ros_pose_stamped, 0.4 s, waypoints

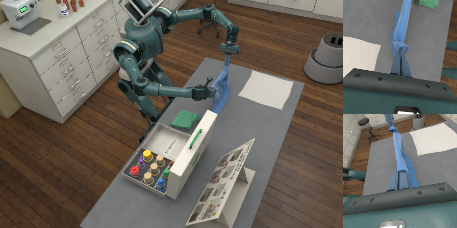R 573 -147 175, 1 84 -54, 100 -1 -1, 2. L 570 96 180, 7 -50 -86, -100 1 -9, 2. Base. Camera 1055 -1300 1343, -38 56 -74, 87 49 -8
right_pose: {position: {x: 0.5732, y: -0.1472, z: 0.1754}, orientation: {x: -0.625, y: -0.615, z: -0.340, w: 0.341}}
right_gripper: {position: 0.0020}
left_pose: {position: {x: 0.5703, y: 0.0956, z: 0.1801}, orientation: {x: 0.671, y: -0.693, z: 0.215, w: 0.153}}
left_gripper: {position: 0.0024}
base: {forward: 0.0000, left: 0.0000, turn_left: 0.000}

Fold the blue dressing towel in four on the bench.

right_pose: {position: {x: 0.5321, y: -0.1460, z: 0.1375}, orientation: {x: -0.661, y: -0.595, z: -0.263, w: 0.373}}
right_gripper: {position: 0.0043}
left_pose: {position: {x: 0.5297, y: 0.0955, z: 0.1395}, orientation: {x: 0.685, y: -0.680, z: 0.167, w: 0.202}}
left_gripper: {position: 0.0021}
base: {forward: 0.0000, left: -0.0002, turn_left: 0.000}
